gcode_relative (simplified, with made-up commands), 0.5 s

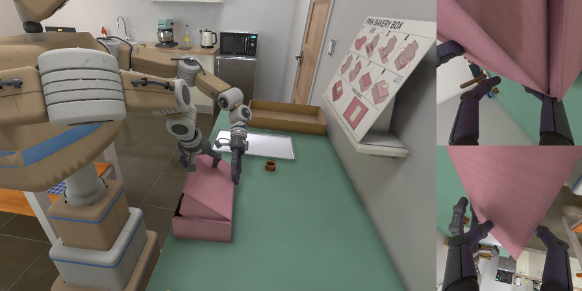R 413 43 134, 13 44 -89, -99 -2 -16, 61, tips 0 -36 146, 0 41 146. L 519 54 83, 1 -79 -62, 18 61 -77, 30, tips 0 24 146, 0 -23 147. Base. Camera 523 -550 573, -9 85 -52, 99 12 2

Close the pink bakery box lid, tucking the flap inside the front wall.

T1 G91 G1 X-10.4 Y-0.3 Z-16.2 A0.1 B-6.8 C0.1 S44.3
T1 M100 (thumb) 0.0 1.0 -0.1
T2 G91 G1 X0.0 Y0.0 Z0.0 A0.0 B0.0 C0.0 S28.5
T2 M100 (thumb) 0.0 -0.9 0.1
